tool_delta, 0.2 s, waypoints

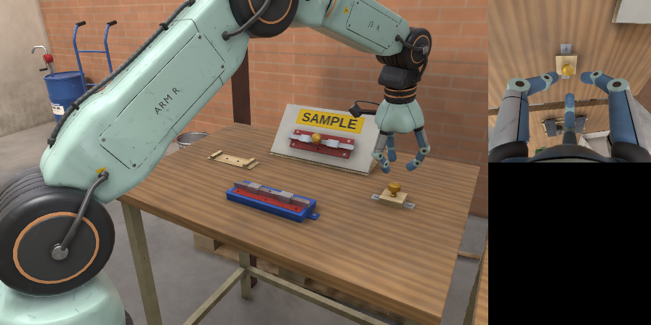R 318 355 733, 11 99 9, 88 -14 45, 40, tips 0 -28 146, 24 14 146, -24 14 147. Base. Camera 456, -2 42 91, 100 5 0

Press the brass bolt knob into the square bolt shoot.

R500500509503499501495t500502499i497498499m504498498
